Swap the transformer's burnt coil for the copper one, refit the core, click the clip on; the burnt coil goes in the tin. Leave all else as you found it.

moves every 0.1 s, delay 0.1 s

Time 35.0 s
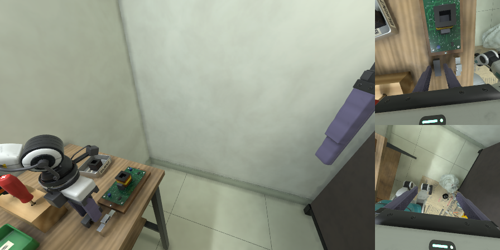C533 R573544293500600500600500497128e615487232 L423620305500600501596500471040e369534256

hold
hold
hold
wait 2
L500489500
L501476500
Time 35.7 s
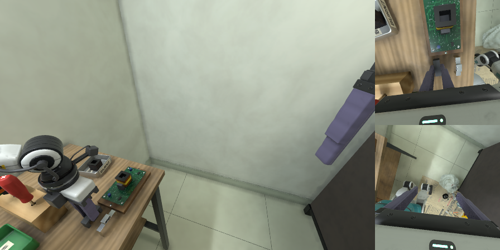C533 R573544293500600500600500497128e615487232 L423620304500600501596500471020e369533255

L501463501
L502457504e503486501
L509460515e510480514
L517469527
L524483535499501501500
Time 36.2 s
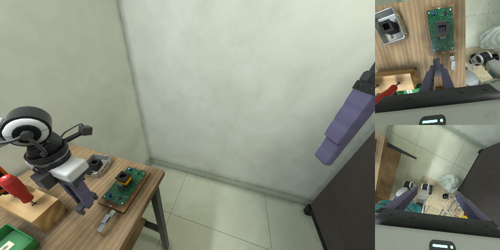C533 R573544293500600500600500497128e616487232 L426601309500600501596500471020e372526260

L526494540
L526500540
L524501537501501499500
L517507526
L508512514e510501510
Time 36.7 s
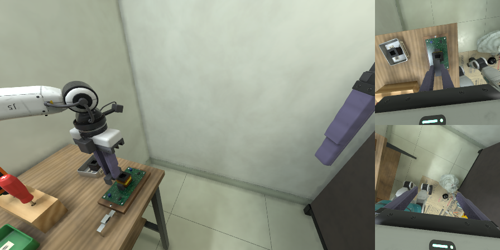C533 R573544293500600500600500497128e615487232 L438598328500600499595500470020e385522276

L502509506
hold
hold
hold
hold
L500502500
